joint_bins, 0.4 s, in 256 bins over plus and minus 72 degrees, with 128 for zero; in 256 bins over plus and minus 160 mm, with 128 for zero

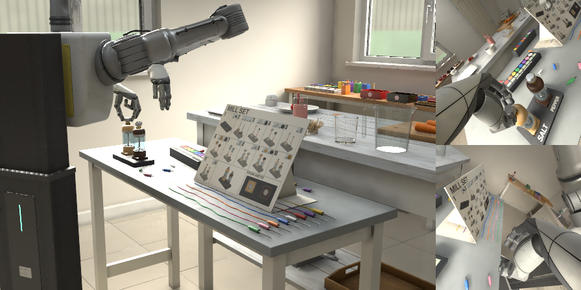R joints 97 55 -95 119 -59 98 40, 366 -180 262, 0 0 -100, -79 -62 0, 38, tips 14 23 134, 25 78 135, 7 78 135, -11 43 71. L joints 58 58 -65 133 58 -59 30, 528 84 174, 0 1 -100, -52 86 1, 20, tips 15 -31 133, 26 -67 135, 6 -68 134, -11 -47 60. Torso joints 724. Base. Camera -1281 -1116 529, 89 39 -22, 40 -92 0

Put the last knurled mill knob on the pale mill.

128 128 128 128 128 128 128 94 128 128 128 128 128 128 128 128 128 128 128 128 143 122 128 102 203 120 19 12 129 125 128 128 128 128 128 129 128 128 128 128 128 128 128 128
